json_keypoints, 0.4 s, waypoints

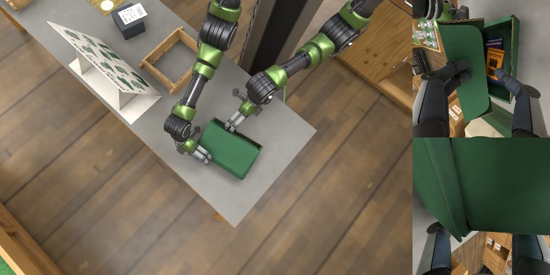R 592 -272 45, 37 68 -64, 23 60 77, 29, tips 0 -24 146, 12 23 147, -12 23 147. L 473 -177 170, 46 -38 -80, -61 52 -60, 42, tips 0 33 146, 12 -29 146, -12 -24 144. Base. Camera 831 -288 1167, -29 1 -96, -12 99 5
{"right": {"points": [548.3, -353.3, 121.2, 586.7, -287.0, 25.6, 598.0, -257.3, 63.5], "thumb": [0.0, -23.8, 145.5], "index": [11.5, 23.0, 146.6], "middle": [-11.5, 22.5, 146.6]}, "left": {"points": [418.6, -131.0, 266.5, 454.3, -160.8, 151.5, 492.3, -193.2, 188.6], "thumb": [0.0, 32.7, 146.1], "index": [11.5, -29.3, 146.4], "middle": [-11.5, -23.9, 144.2]}, "base": [0.0, 0.0, 0.000]}

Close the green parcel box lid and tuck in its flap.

{"right": {"points": [547.5, -352.6, 119.9, 585.6, -286.5, 23.9, 597.0, -256.2, 62.5], "thumb": [0.0, -24.3, 145.4], "index": [11.5, 24.6, 146.9], "middle": [-11.5, 21.9, 146.7]}, "left": {"points": [420.9, -130.3, 255.1, 459.3, -162.7, 141.1, 498.9, -196.4, 183.9], "thumb": [0.0, 30.9, 146.0], "index": [11.5, -29.8, 146.0], "middle": [-11.5, -35.9, 147.2]}, "base": [0.1, 0.0, 0.000]}
